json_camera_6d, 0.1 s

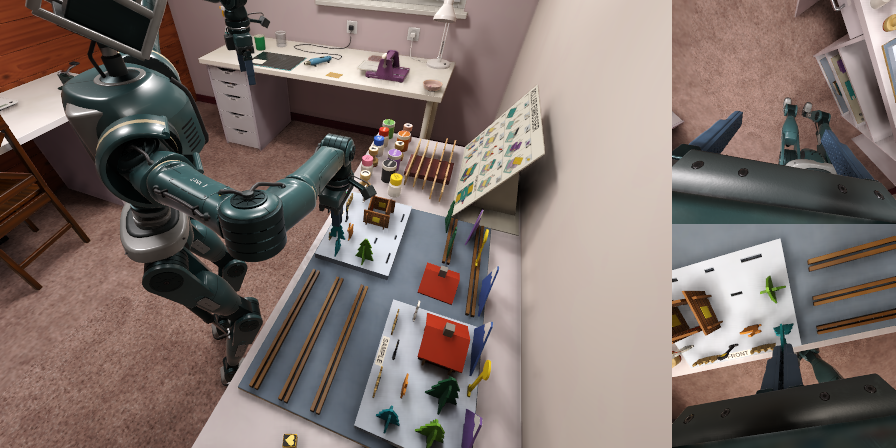R 3 -9 838, 0 70 71, -37 66 -65, 2. L -282 -477 1038, 0 71 71, 41 65 -64, 110. Base. Camera 1601, 0 -71 -71
{"right": {"position": [0.003, -0.009, 0.838], "rotation": [0.929, 0.264, -0.259, -0.370, 0.660, -0.654], "gripper": 0.002}, "left": {"position": [-0.282, -0.477, 1.038], "rotation": [0.914, -0.286, 0.288, 0.406, 0.649, -0.644], "gripper": 0.110}, "base": [0.000, 0.000, 0.000]}

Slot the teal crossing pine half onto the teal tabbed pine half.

{"right": {"position": [0.003, -0.002, 0.847], "rotation": [0.929, 0.263, -0.259, -0.369, 0.661, -0.653], "gripper": 0.000}, "left": {"position": [-0.282, -0.477, 1.038], "rotation": [0.914, -0.286, 0.288, 0.406, 0.649, -0.644], "gripper": 0.110}, "base": [0.000, 0.000, 0.000]}
